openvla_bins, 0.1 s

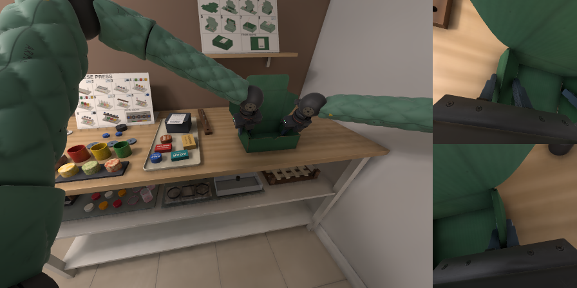R 349 -57 730, -6 43 90, 99 -9 11, 8. L 136 -60 688, 7 48 87, 98 -21 4, 35. Base. Camera 1238, 0 -82 -57

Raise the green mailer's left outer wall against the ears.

128 128 128 128 128 128 10 128 132 132 130 122 135 78 128 128 128
